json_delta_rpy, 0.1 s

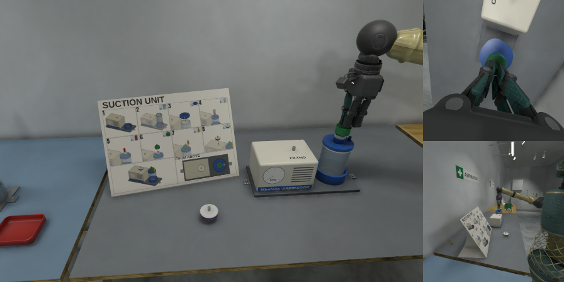R 566 -494 221, 0 0 -100, 81 -59 0, 7. Base. Camera 276 263 597, 66 -52 -54, -63 -78 -1

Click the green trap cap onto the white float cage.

{"arm": {"position": {"x": 0.9, "y": 0.3, "z": 0.1}, "rotation": {"roll": -0.6, "pitch": 0.5, "yaw": 0.0}, "grip": 0.00}}
